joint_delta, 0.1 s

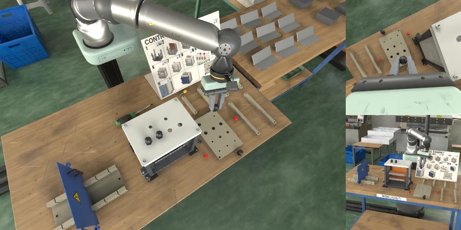R joints -2 61 50 50 -58 75 61, 744 226 224, 29 -10 -95, -33 -95 0, 19. Torso joints 593. Base. Camera 935 -81 750, -40 26 -88, 52 86 2

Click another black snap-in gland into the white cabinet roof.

R519467499489520542523481 T499
